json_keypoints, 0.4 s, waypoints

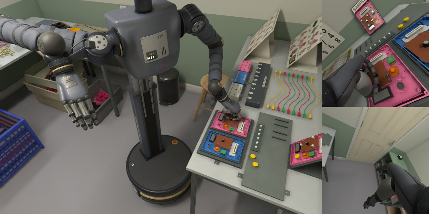R 330 -370 1266, 0 0 -100, 100 0 0, 96, tips 15 -12 123, 21 106 124, 4 106 125, -13 107 122, -28 104 102. L 336 314 819, 6 2 -100, -83 -55 -6, 6, tips 18 -31 106, 18 -60 108, 7 -44 65, -10 -41 58, -22 -41 53. Base. Camera 900 -399 1740, -65 33 -68, 51 86 -7
{"right": {"points": [330.5, -370.2, 1385.5, 272.4, -370.1, 1265.6, 388.4, -370.2, 1265.5], "thumb": [14.9, -12.0, 123.1], "index": [21.1, 105.7, 124.2], "middle": [4.0, 106.3, 125.3], "ring": [-12.5, 106.7, 121.6], "little": [-28.2, 104.4, 102.2]}, "left": {"points": [328.7, 312.2, 938.4, 324.8, 306.8, 817.9, 346.7, 321.3, 819.4], "thumb": [17.8, -30.7, 106.3], "index": [18.3, -60.0, 107.6], "middle": [6.7, -44.0, 65.3], "ring": [-10.0, -41.5, 58.0], "little": [-21.7, -40.9, 52.6]}, "base": [0.0, 0.0, 0.000]}

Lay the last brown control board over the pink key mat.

{"right": {"points": [330.5, -370.0, 1385.6, 272.4, -370.0, 1265.7, 388.4, -370.0, 1265.6]}, "left": {"points": [328.6, 312.2, 941.3, 323.2, 305.8, 820.7, 348.3, 322.3, 822.4], "thumb": [17.8, -29.6, 106.3], "index": [17.3, -63.6, 107.5], "middle": [6.7, -44.0, 69.3], "ring": [-10.0, -41.5, 60.0], "little": [-21.8, -40.9, 54.8]}}
